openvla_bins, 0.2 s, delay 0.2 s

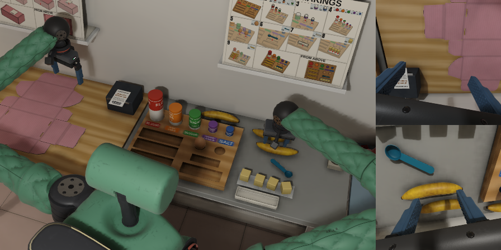R 323 62 1669, -1 47 88, -98 -16 7, 63. L -451 -187 1699, -1 68 73, -85 -39 35, 110. Camera 1359, 1 -68 -73

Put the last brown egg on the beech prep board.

164 134 126 131 126 126 145 128 128 128 128 128 128 255
